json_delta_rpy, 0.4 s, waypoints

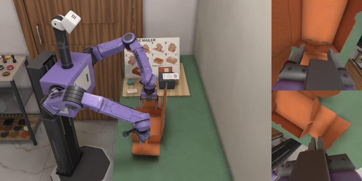R 535 -210 906, -12 27 -95, 72 -63 -27, 11. L 512 92 887, 0 1 -100, -99 -15 0, 80. Base. Camera 804 -1181 2000, -23 77 -60, 96 26 -3

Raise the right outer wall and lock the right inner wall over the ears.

{"right": {"position": {"x": 27.5, "y": -49.2, "z": -1.6}, "rotation": {"roll": 3.9, "pitch": 7.3, "yaw": -17.8}, "grip": 0.00}, "left": {"position": {"x": 0.2, "y": 0.1, "z": -8.1}, "rotation": {"roll": -0.2, "pitch": 0.4, "yaw": -0.4}}, "base": {"forward": -0.2, "left": 0.0, "turn_left": 0.1}}
